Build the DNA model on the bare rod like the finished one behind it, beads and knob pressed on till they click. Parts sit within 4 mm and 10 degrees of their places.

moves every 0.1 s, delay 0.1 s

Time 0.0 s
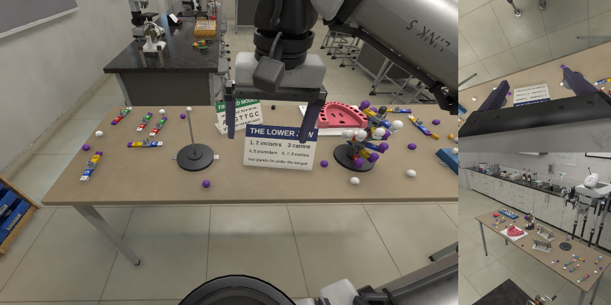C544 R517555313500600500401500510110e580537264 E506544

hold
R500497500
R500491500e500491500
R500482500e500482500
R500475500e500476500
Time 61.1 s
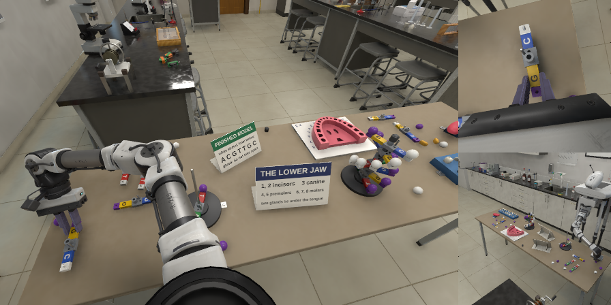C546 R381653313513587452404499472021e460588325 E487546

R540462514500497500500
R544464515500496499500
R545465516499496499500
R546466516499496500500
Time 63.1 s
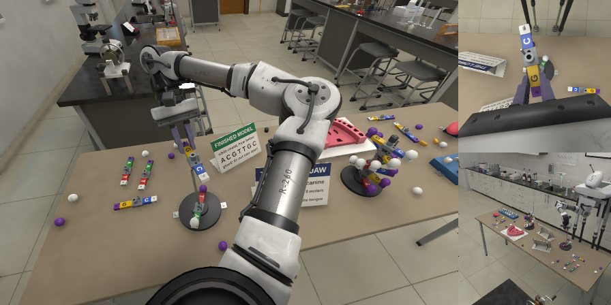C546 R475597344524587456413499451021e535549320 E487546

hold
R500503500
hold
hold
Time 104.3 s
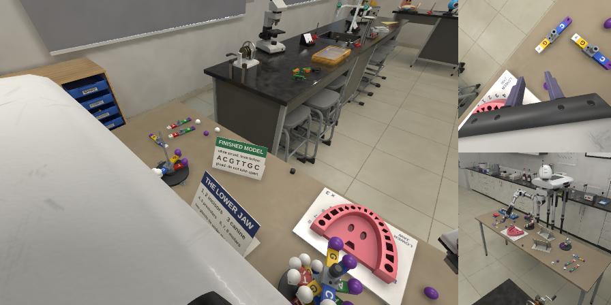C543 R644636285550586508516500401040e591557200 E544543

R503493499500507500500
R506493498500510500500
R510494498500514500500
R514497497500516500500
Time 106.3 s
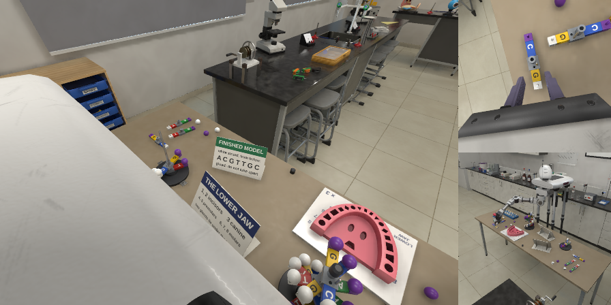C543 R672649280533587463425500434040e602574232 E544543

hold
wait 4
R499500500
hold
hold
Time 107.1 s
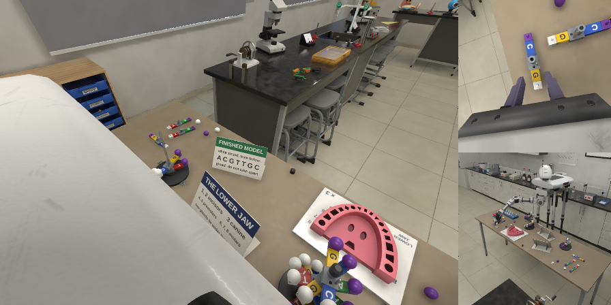C543 R672649280533587463425500434040e602574233 E544543

hold
R501502499
R502506498
R503512497
R504518497
R503521497
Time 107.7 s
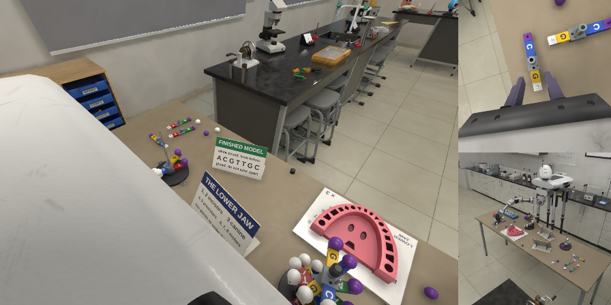C543 R673652279533587463425500434040e602575233 E544543

R501520499
R500515500
R500510500
hold
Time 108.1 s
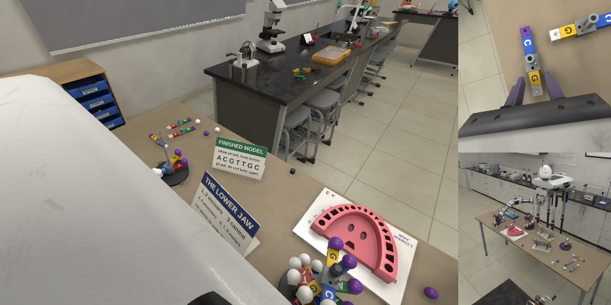C543 R673660279533587463425500434040e602579234 E544543

R500501500
R500500500501500500460
hold
hold
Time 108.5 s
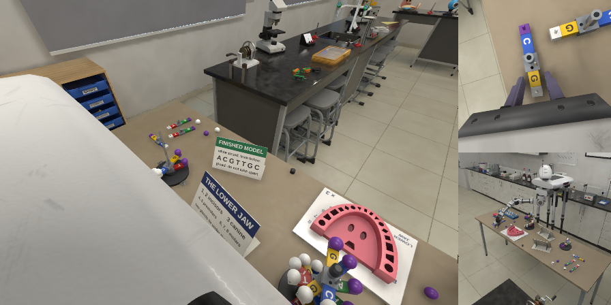C543 R673661278533587463425500434040e602580234 E544543

hold
hold
hold
hold
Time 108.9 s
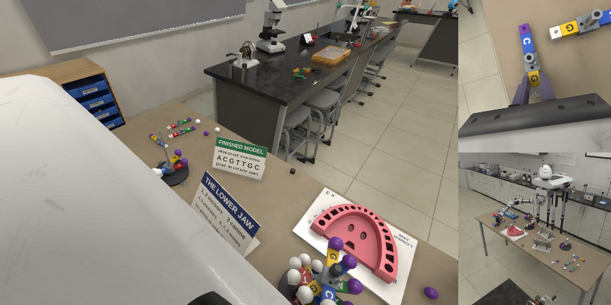C543 R673661278533587463425501434021e602580233 E544543

hold
R500495500
R499489500500499500500
R496483502500497500500
R490479505500493500500
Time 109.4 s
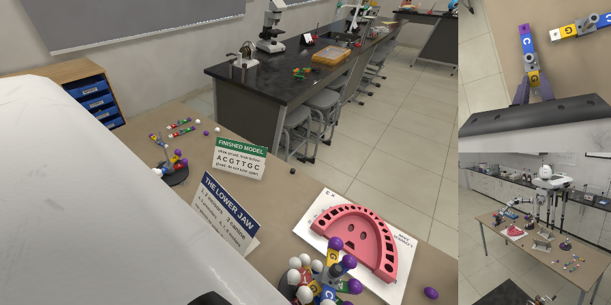C543 R673658278534587464426501433020e602579233 E544543

R478477510500489500500
R467476514500486500500
R457478518500484500500
R452480520500483500500
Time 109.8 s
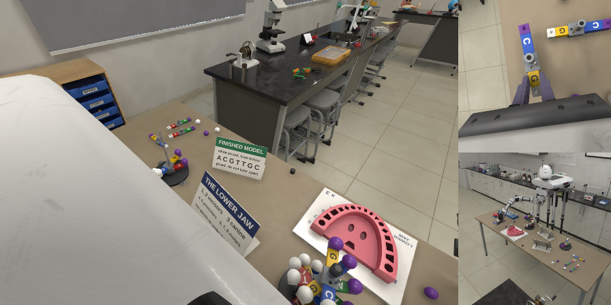C543 R663649283539587470438501422020e602571227 E544543

R450483522500483500500
R449484522500483500500
R448485522500484500500
R448486522500484501500
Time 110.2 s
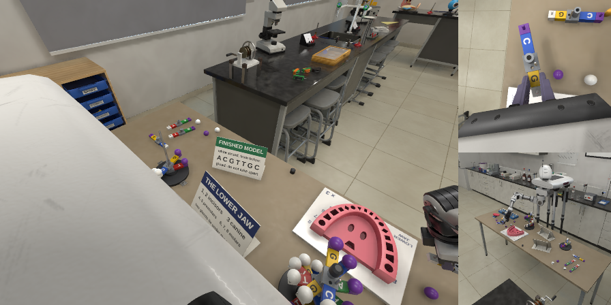C543 R642642292546587480459501409020e600563222 E544543

R448487522500484501500
R448488522500484500500
R448488522500484500500
R447488523500484500500
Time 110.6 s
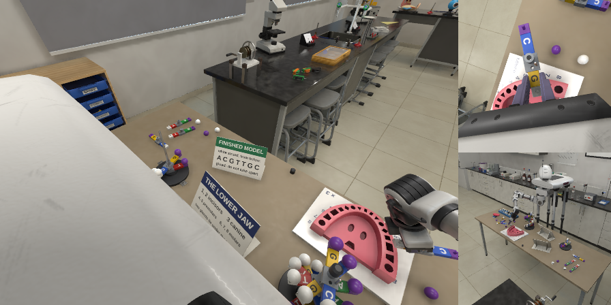C543 R621637302549587491480501402020e599558223 E544543

R447488523500484500500
R447488522500484500500
R447489522499484501500
R447489522500484501500
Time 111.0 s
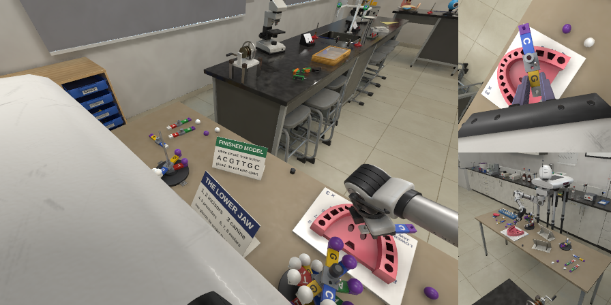C543 R599632311550587502504501400020e599554229 E544543

R447489522500484500500
R447489522500484500500
R447489522500484500500
R447489522500484500500e494492538
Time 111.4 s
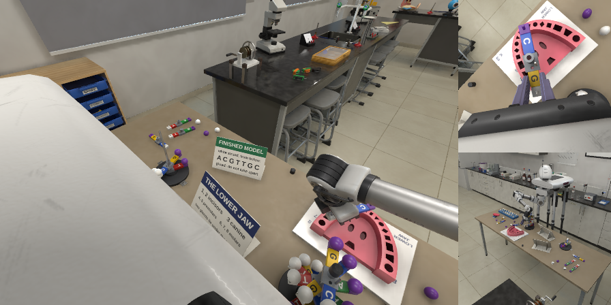C543 R577627321548587513526500403020e599552241 E544543

R447489522500484500500e492492540
R446489522500484500500e491494541
R447489522500484501500e488495541
R447489522500484501500
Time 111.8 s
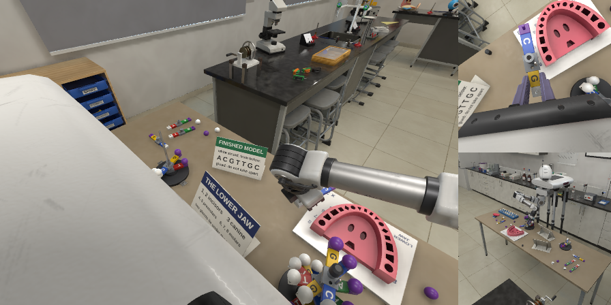C543 R555623330544587524547500412020e595549258 E544543

R446489522500484500500e483499544
R446488522500484500500e485515546
R446489522500484500500e483515545
R446489521500484500500e479506542
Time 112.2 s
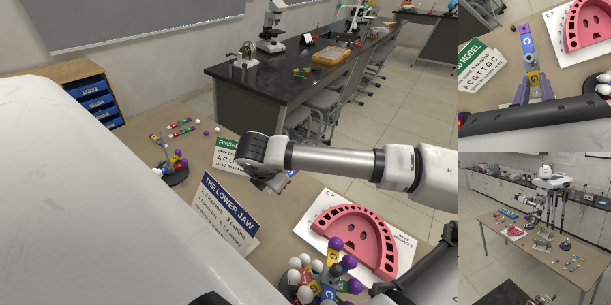C543 R533618340537587533566500425020e589550276 E544543

R446489521501484500500
R445489521500485501500
R446489522500484501500
R446489522500484500500
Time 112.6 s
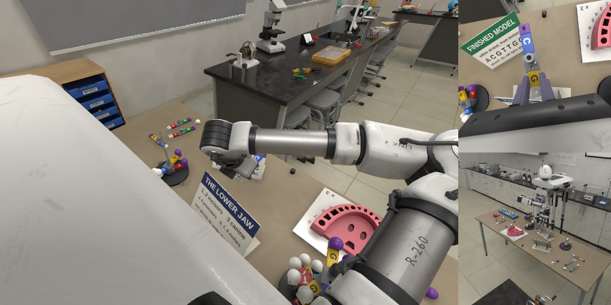C543 R511613349529587540581500441020e578551293 E544543

R446489521501484500500
R445489520501484500500
R445489521500484501500
R445489521500484501500
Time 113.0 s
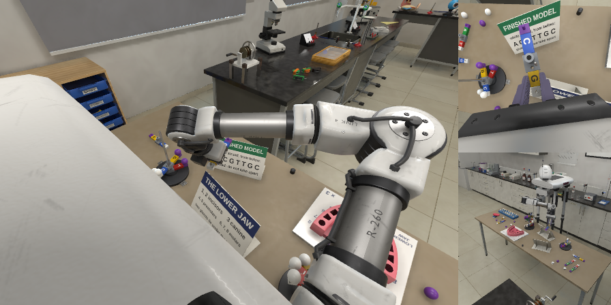C543 R488609358519587546592500462020e564550306 E544543

R445489521500484501500
R445489520501484500500
R446489520501484500500
R446489520501484500500
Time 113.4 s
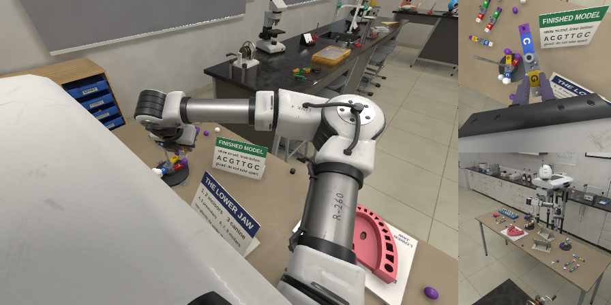C543 R465604367508587549599500483020e549550315 E544543

R446490520500484501500
R448491519500485501500
R455494517500486501500
R464497513501488500500
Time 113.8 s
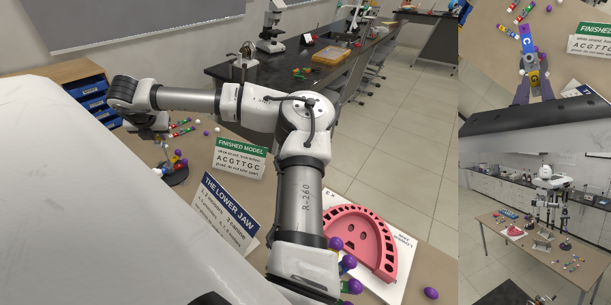C543 R444600375497587549600500505020e533551322 E544543

R478501509501491500500
R488504505500495501500
R496504502500498501500
hold
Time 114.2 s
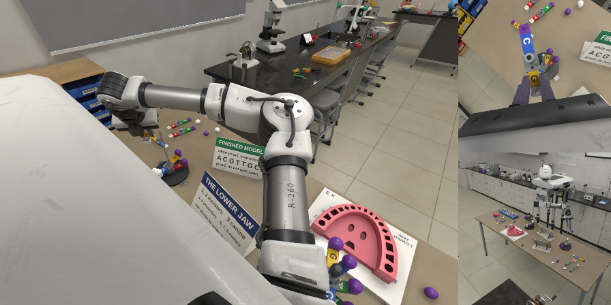C543 R435601379491587549599501516020e525553324 E544543

hold
hold
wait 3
R503500502
R507501504
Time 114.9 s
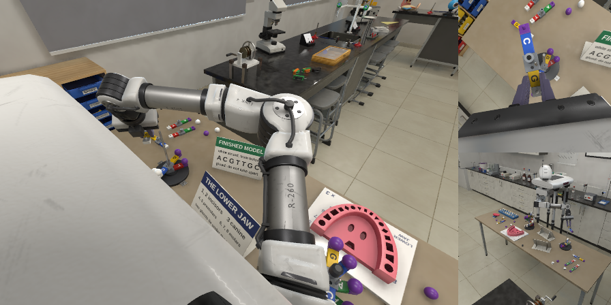C543 R435601379491587549599501517020e525553324 E544543

R512502508500499499500
R515504510
R514507509
R510510506
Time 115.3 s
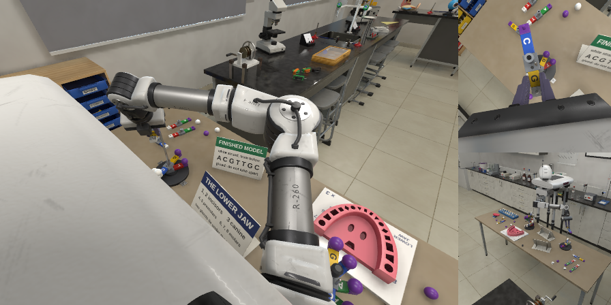C543 R439602382492587549598500518020e528554324 E544543

R504511502501500499500
R501510500
R499509499
R500511500
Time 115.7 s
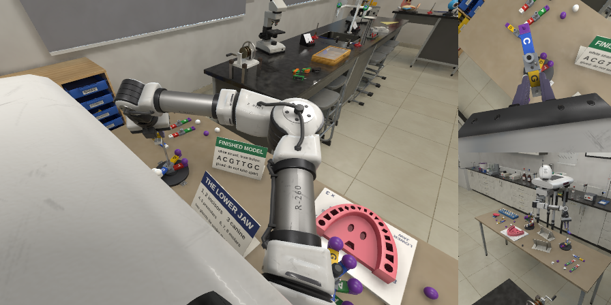C543 R442605383492586551598499517021e530555324 E544543

R500511500
hold
hold
hold
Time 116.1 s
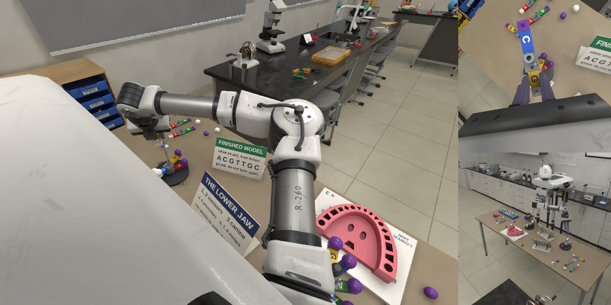C543 R442606383492585552598499517021e530556324 E544543

R500504500
R499500500
R497493499497500500500
R494487496
R489486492
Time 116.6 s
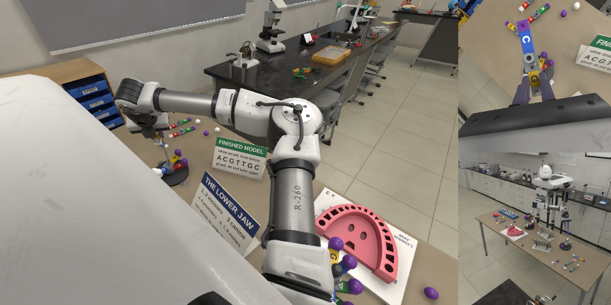C543 R441604383492587549598499517021e530555323 E544543

R484491489500500501500
R485495491
R491498495
R496499497
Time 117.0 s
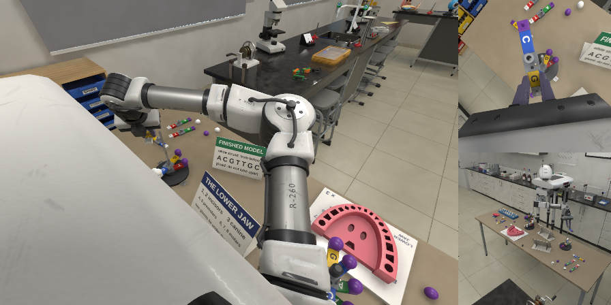C543 R436601379491587549598500517021e526553324 E544543

hold
hold
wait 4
R503500502
R506501505499500500500
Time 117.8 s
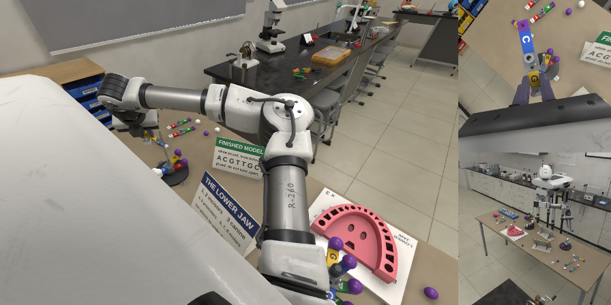C543 R435601379491587549598500517021e525553324 E544543

R512503509496500499500
R515505511495500499500
R513507509495500499500
R508509505495500499500
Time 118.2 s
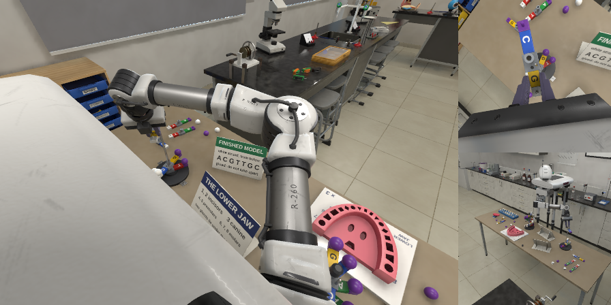C543 R440603382492589544599500517021e527555324 E544543

R504510502
R501510501499500499500
R500509500
R500511500
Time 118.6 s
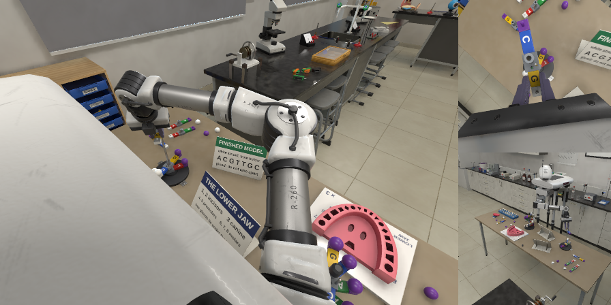C543 R442605384493590542599500517021e528556325 E544543

R501511500
R501511500
hold
hold
